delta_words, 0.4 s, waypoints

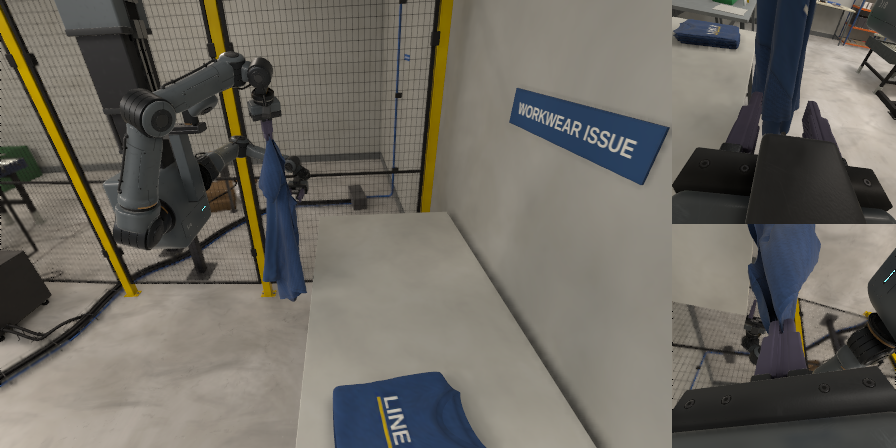R -245 271 1107, -9 95 30, -90 5 -42, 3. L -226 631 1368, -11 16 -98, -99 -1 11, 47. Base. Camera 1713, -2 49 87, 100 5 0

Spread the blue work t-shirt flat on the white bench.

R away 1 tipnear 1 ccw 17 tipright 2 close 3 L right 3 down 2 near 12 cw 3 B500500500
